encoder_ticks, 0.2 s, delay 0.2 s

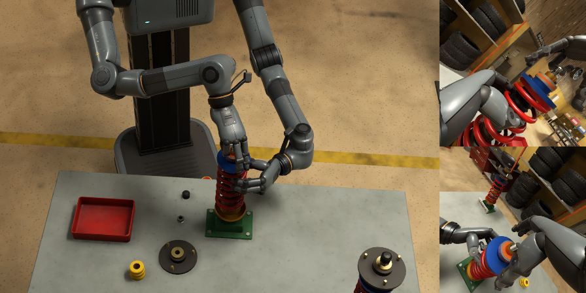R joints 64 16 -41 86 28 -94 52, 660 40 350, 1 0 -100, 100 8 1, 96, tips 17 -13 122, 29 106 123, 6 107 124, -13 41 67. L joints 35 13 2 63 102 -66 3, 670 41 254, -27 -96 0, -96 27 -10, 37, tips 20 -12 124, 25 -67 124, 6 -64 126, -14 -43 56. Torso joints 660. Base. Camera 1735 -347 1725, -61 20 -77, 27 96 3
2774,2229,1578,3027,2361,980,2640,96,17,-13,122,29,106,123,6,107,124,-13,41,67,2448,2191,2071,2770,3214,1298,2077,37,20,-12,124,25,-67,124,6,-64,126,-14,-43,56,660,0,0,2048

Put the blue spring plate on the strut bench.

2766,2229,1575,3035,2356,981,2644,96,17,-13,122,29,106,124,6,108,124,-13,41,67,2444,2193,2069,2782,3213,1301,2084,22,23,-49,115,24,-54,120,6,-36,110,-14,-43,57,660,0,0,2048
